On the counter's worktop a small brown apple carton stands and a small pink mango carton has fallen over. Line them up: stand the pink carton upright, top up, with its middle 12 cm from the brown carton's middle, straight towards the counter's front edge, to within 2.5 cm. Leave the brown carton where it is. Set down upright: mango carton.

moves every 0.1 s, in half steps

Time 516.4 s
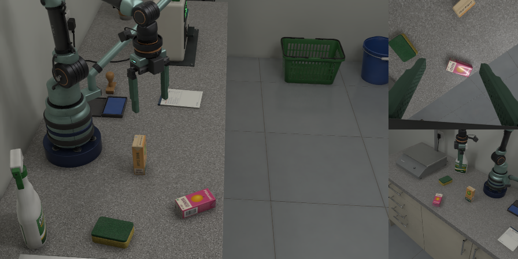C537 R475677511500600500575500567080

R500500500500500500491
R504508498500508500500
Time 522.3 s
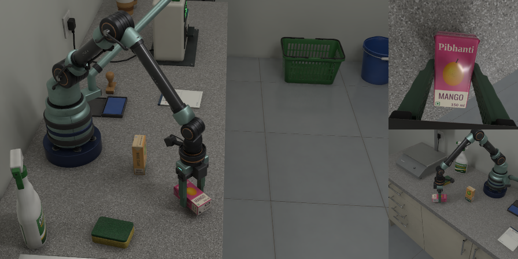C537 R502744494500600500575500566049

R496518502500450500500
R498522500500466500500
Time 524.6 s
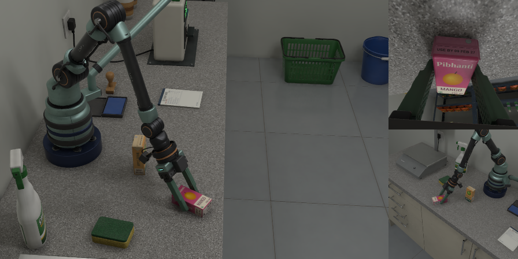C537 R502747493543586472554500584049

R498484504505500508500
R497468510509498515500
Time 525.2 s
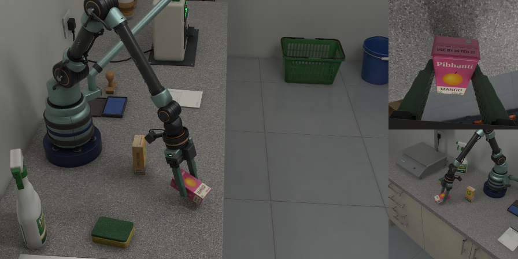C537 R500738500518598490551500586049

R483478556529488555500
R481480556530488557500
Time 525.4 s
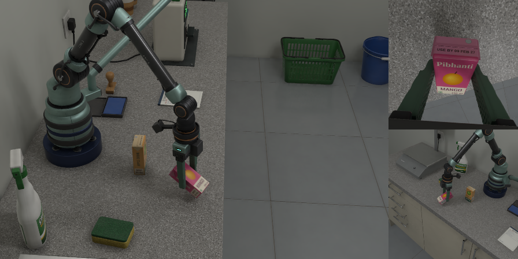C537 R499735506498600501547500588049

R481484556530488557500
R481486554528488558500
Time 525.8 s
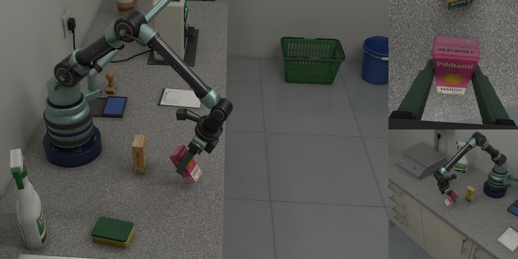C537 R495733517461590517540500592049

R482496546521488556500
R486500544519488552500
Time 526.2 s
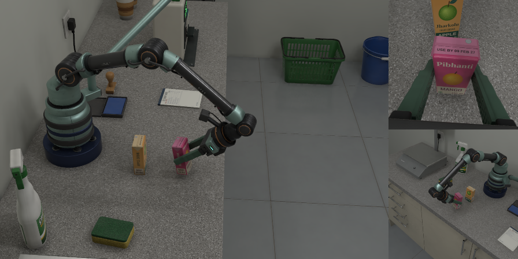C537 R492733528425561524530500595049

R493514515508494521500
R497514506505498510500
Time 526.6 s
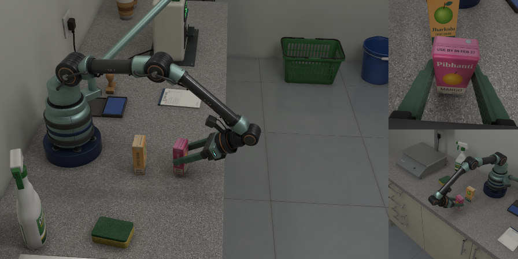C537 R491735530418552524528500596049

hold
hold
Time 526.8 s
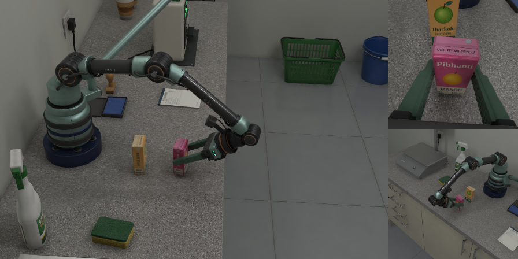C537 R491735530418552524528500596049

R500500500
R500504500
R502510500
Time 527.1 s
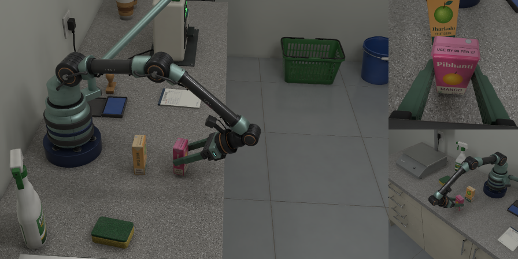C537 R491736530418553524528500596049

R502512500
R500510500
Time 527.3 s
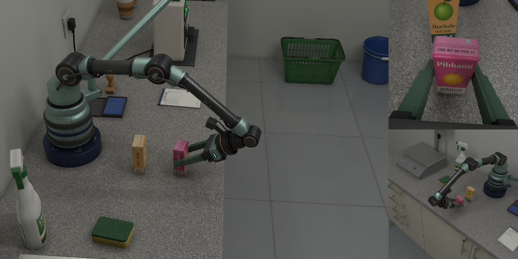C537 R492737530418552524528500596049

R500500500
hold
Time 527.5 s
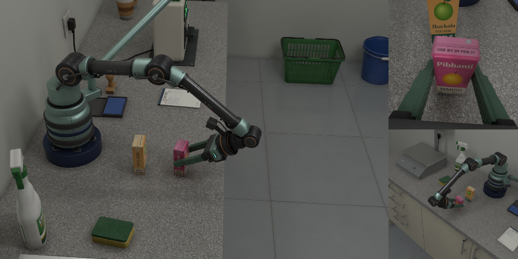C537 R492737530418552524528500596049

hold
hold
hold
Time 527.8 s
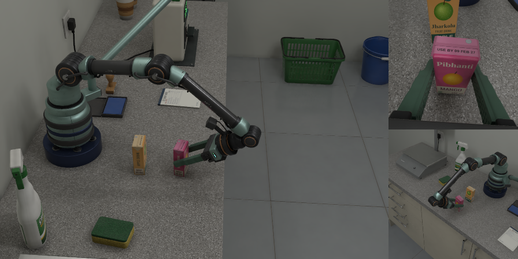C537 R492737530418553524528500596049

hold
R498500500500500500531
hold
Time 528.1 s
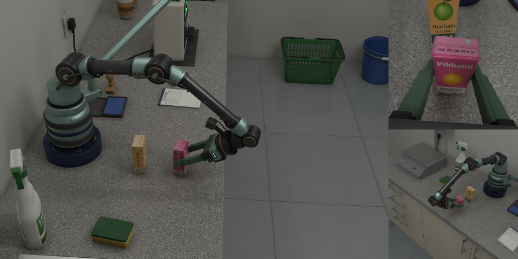C537 R491737530418553524528500596050

hold
hold
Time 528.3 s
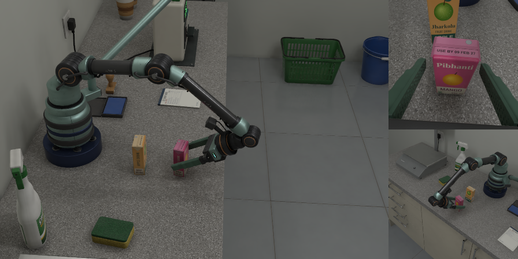C537 R491737530418553524528500596080

hold
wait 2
R508484497498500496500
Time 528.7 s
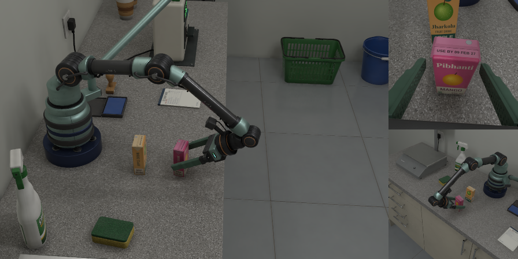C537 R491737530418553524528500596080

R518466496497500492500
R527446493497500488500
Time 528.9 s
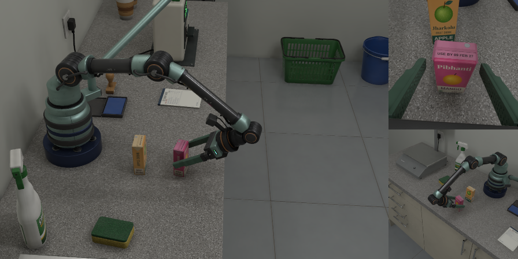C537 R493733529420555523528500596080

R533434491496500484500
R537428488494500482500
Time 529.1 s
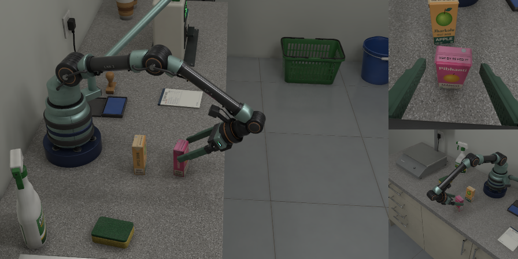C537 R496726528423560522528500596080

R535428489494500482500
R527442491497500486500
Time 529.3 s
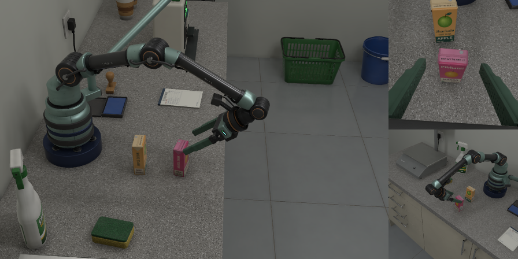C537 R500718527427565521528500596080

R520458494497500490500
R512476497
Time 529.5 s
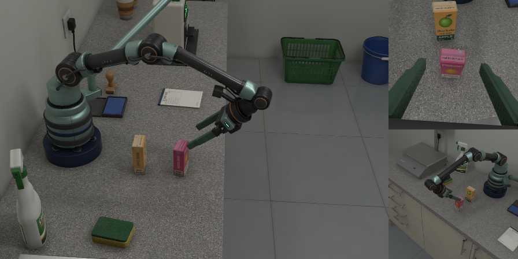C537 R503714527430569520528500596080

hold
hold
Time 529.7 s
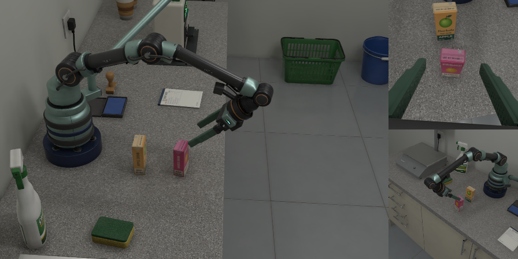C537 R503713526430569520528500596080

hold
hold
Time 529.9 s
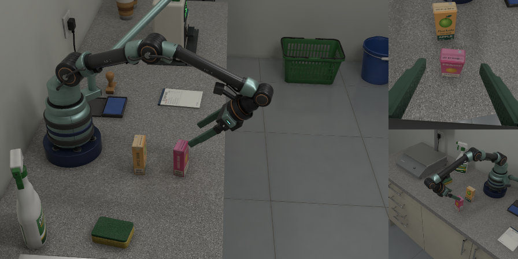C537 R503713526430569520528500596080

hold
hold
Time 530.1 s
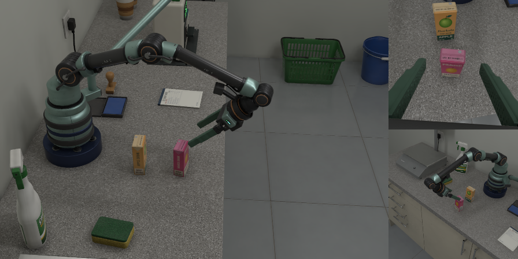C537 R503713526430569520528500596080

hold
hold
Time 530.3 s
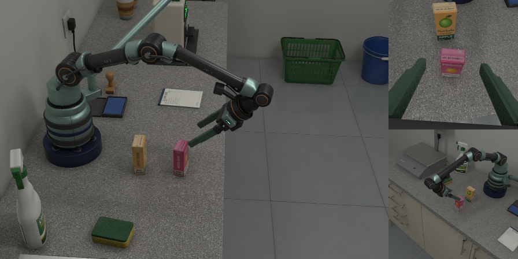C537 R503713526430569520528500596080

hold
hold
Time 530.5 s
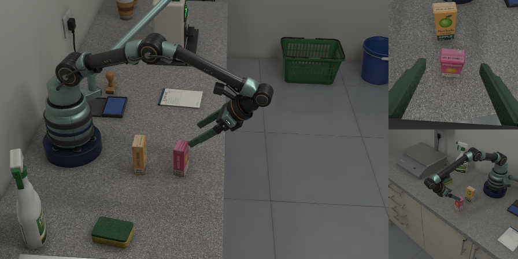C537 R503713526430569520528500596080

done
